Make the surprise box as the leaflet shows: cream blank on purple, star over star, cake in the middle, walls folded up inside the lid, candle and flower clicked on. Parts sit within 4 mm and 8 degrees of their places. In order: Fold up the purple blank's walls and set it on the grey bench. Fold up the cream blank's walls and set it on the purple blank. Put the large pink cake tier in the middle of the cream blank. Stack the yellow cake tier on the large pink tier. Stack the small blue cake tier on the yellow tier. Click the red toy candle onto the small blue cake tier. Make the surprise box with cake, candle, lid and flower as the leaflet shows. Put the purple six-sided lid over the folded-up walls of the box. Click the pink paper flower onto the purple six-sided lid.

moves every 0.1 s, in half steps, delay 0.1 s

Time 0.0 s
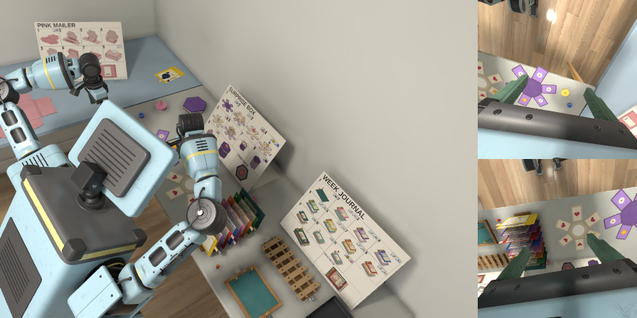C548 R486753455500600500436500577110e505717383 L388758525500600499436501577110e321715490

hold
R500496500 L500496500
R500488500e504502505 L500488500e497496503
R497478499e506500506 L499478498e496490506
R499468498e502490506 L500470500e497478505
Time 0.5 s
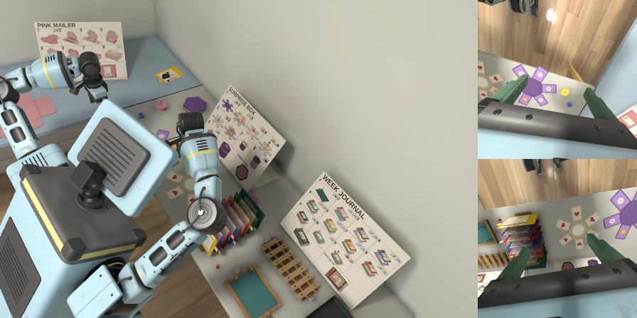C548 R486750455500600500436500577110e505717383 L388756525500600499436501577110e321715490

R500460500e498480507 L498460501e499470503
R500452500e496474506 L498450501e498462501
R500446500e494468506 L500448500e499458498
R500454500e495468504 L502454499502500499500e499460498
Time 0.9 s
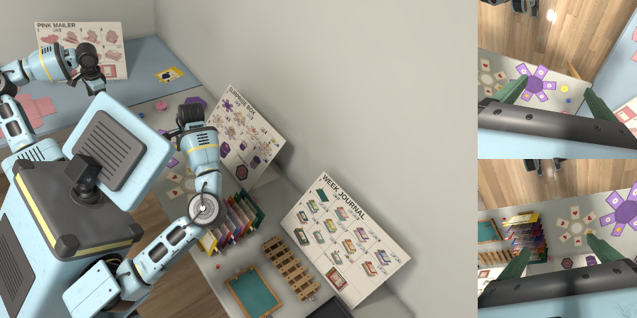C548 R486740454500600500436500577110e505713384 L388746525500600500436500577110e321708491

R500460500501500497500e496468501 L500458500e497462499
R500460500e496466499 L500460500e497462499
R500458500e494464500 L499458498e499460498
R500456500e492464503 L499456498e499458498
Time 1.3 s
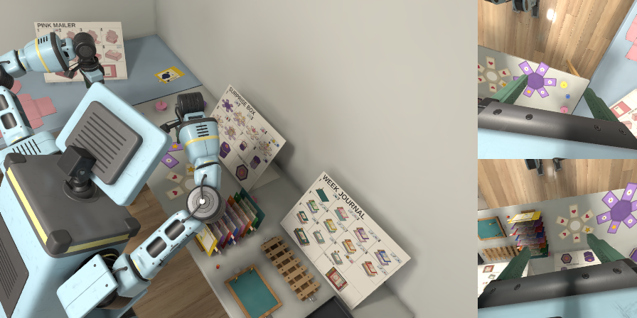C548 R486731454501600500436500577110e503706385 L388736525500600500436500576110e321699491

R498454501e492462501 L500456500499500498500e499458498
R497458499e494462500 L500460500e499458498
R499458498e493462498 L500460500e499456498
R500458500e491460499 L500456500e499454498
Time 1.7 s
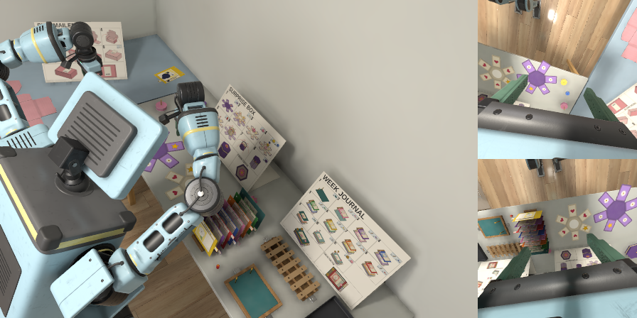C548 R486721454501600500436500577110e502697385 L387727525501600500436501577110e321690490

R500456500e491458499 L500456500e499454498
R500454500e489458497 L500456500e499452496
R500456500e489458497 L500456500e499452496
R500458500e488458496 L499458498e498452494
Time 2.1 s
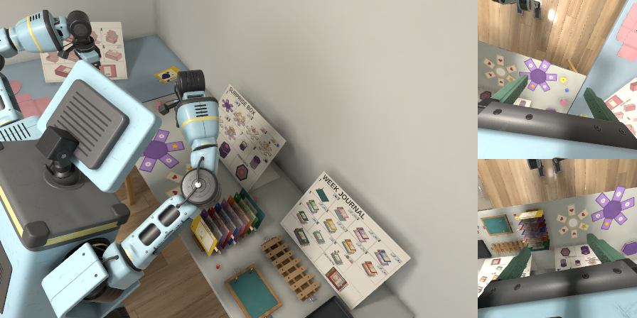C548 R486711454501600500436500577110e499688385 L387716525501600500436501576110e321679490

R500462500e488460496 L499460498e498452494
R500462500e486462496 L500462500e498452494
R500462500e482460496 L503462501e500450494
R501468502e480464496 L503468501e501452496
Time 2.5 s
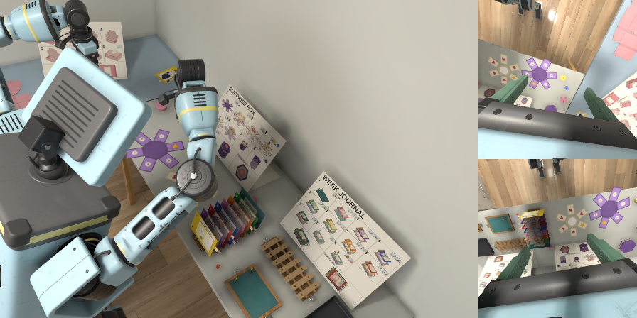C548 R486702454501600500436500577110e496679384 L387707525501600500435501576110e320669489

R501480502e480470496 L503478501e501454496
R503494503499500503500e487484498 L503492501498500501500e504468499
R505506503 L503502503499500503500e506490504
Le504504505
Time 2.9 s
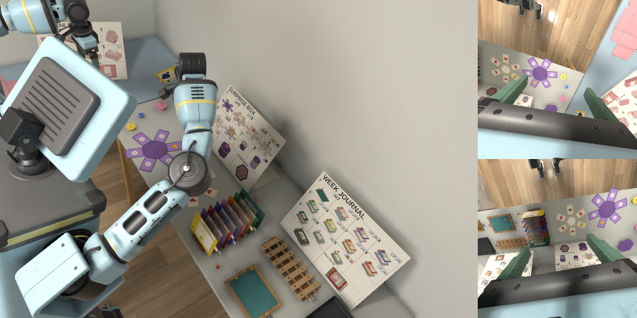C548 R486699454499600500436500577110e492672383 L388704525500600499435501576110e321659488

hold
hold
hold
R504506482500512500500 L499498515507498496500
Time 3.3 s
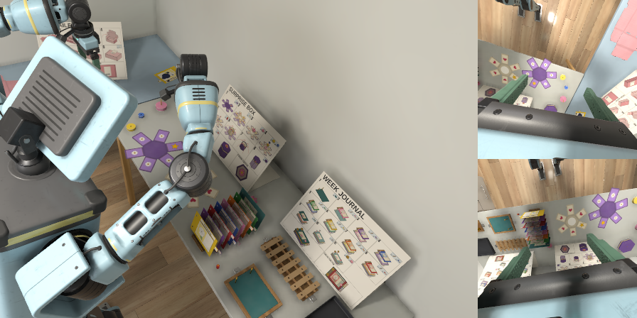C548 R486699455500600500436500577110e492673384 L388704525500600500435500576110e322659489

R511518463500526500500e534492457 L499496536516492492500
R520530439500544500500e546478423 L499492566531484485500
R523536418502558499500e549470401 L496484594545478477500
R527544404502566499500e552486390 L496478620561474467500
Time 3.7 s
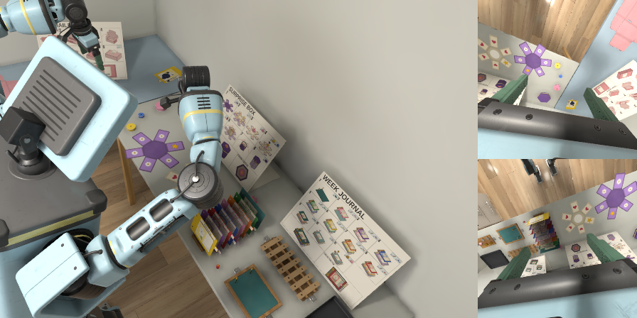C548 R489704445500600500457500590110e499671374 L388703536507598517429493570110e319661488

R529552398501572502500e551506392 L499472635573472461500
R531552397501574502500e544514391 L512460625578480455500
R532556394499574503500e535518391 L526452597577492453500e458566506
R530550395500572500500 L543440553571510455500e460578507
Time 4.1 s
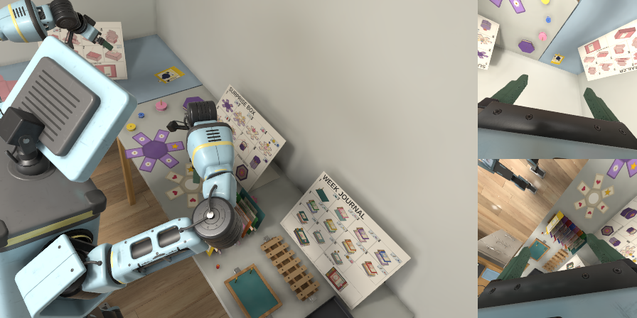C548 R496716422500600501511500599110e510671350 L389697563526570566415484550110e310671489

R530550395500572500500 L557436513565526460500e468590511
R530554395498574501500 L567442480556538466500e477572506
R531552397500574500500 L573444454552544474500e480544496
R531552397500574500500 L581448427552556478500e480524490
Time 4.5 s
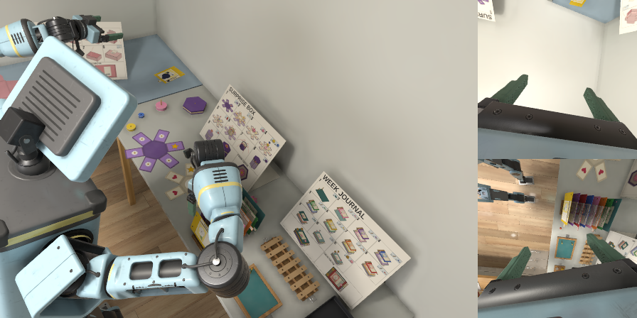C548 R503728399500600500562500578110e514677325 L402684564556524579422482561110e303687490

R531552397498572501500e491550398 L587458399551566483500
R527546404500568500500e483548405 L578470381552572487500
R524544414500560500500 L571492371552576493500
R519532437500544500500 L556512365552576499500
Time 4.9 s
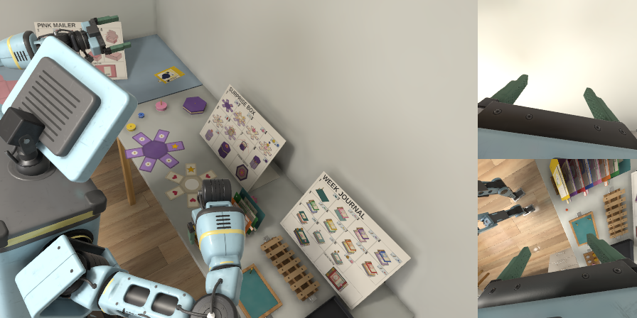C548 R509739377500600501594500535110e512686302 L420677542589491544456461581110e300693489

R513522458498530501500 L543530363554576505500
R506512479498516501500 L531548365558576510500
L517564374556574515500
L504564404546560518500
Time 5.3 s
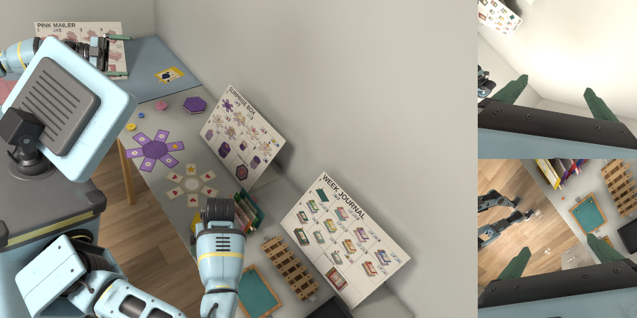C548 R511744369500600500599500516110e509692292 L429684512598490483505427568110e303699492

L497556435537544517500
L495550447533536516500
L492550450533532516500
L489552460532530521500
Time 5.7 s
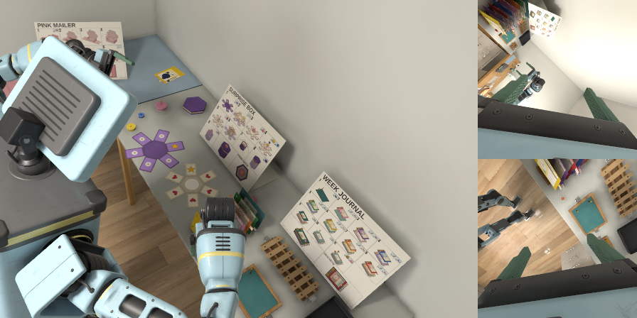C548 R511744369500600500599500517110e509692292 L429697496586512451534414539110e309705497

L485554467533528523500
L485556473534524525500
L484556476534522527500
L480554484535520528500
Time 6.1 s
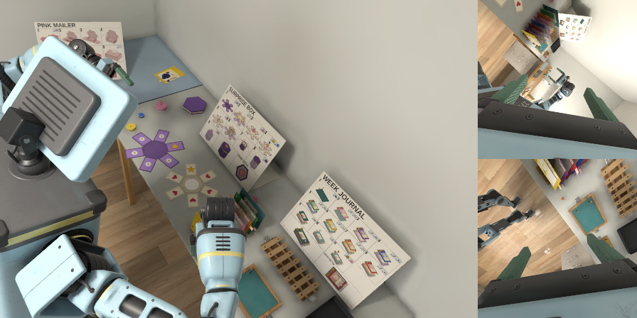C548 R511743369500600500599500517110e509692292 L425709489571541442554416508110e315710501

L477554493535518528500
L477556499535514530500
L475556502536512532500
L475552506538510532500e525496511
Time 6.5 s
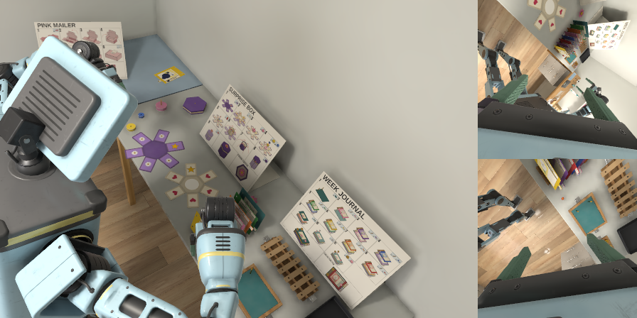C548 R511743369500600500599500517110e509692292 L420721488551570449571433479110e321712503

L472550511538508532500
L472548516536506532500
L470550518536506532500
L465556522542506537500
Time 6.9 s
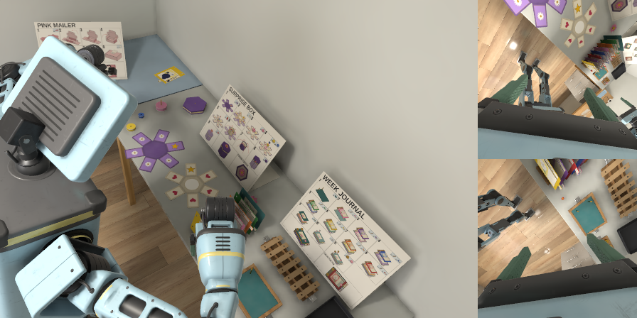C548 R511743369500600500599500517110e509692292 L414732491528591470582461459110e327712506

L462558525547504541500
L471544520538504532500
L484526514521502518500
L492512507509500509500
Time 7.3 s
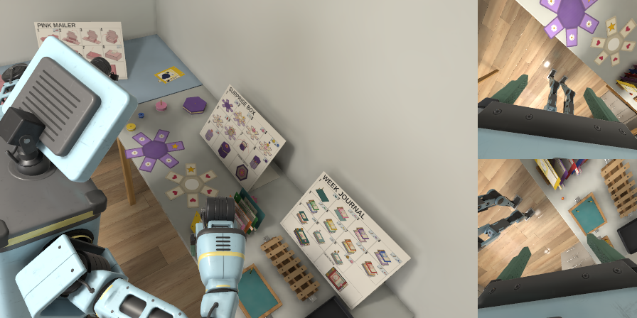C548 R512744369500600500599500517110e509692292 L407743495503600497586496449110e333714508

hold
hold
hold
B500501500
B502503500
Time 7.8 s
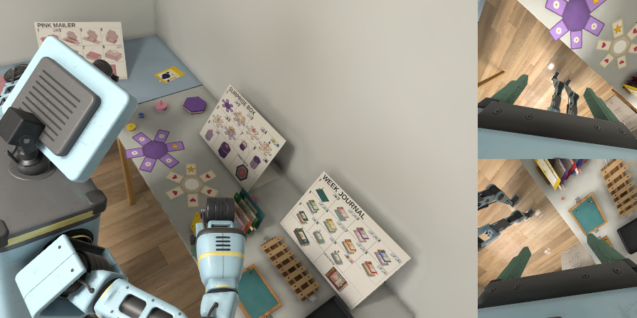C548 R512743369500600500599500517110e509692292 L407744496500600500586500449110e334714508

L498500501 B504506499
B506510498
B508514498
B509517498
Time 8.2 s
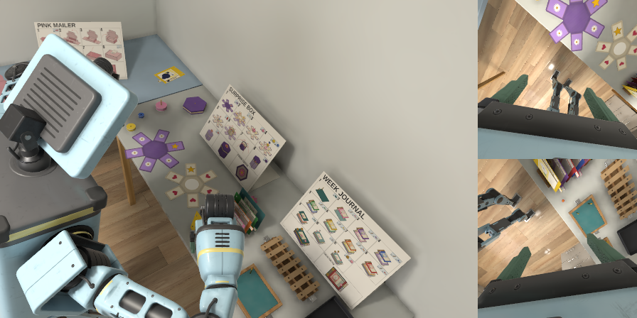C548 R511744372500600500599500516110e508692295 L406744499500600500586500449110e334714511

B511520497
B513523496
B514526496
B516528496
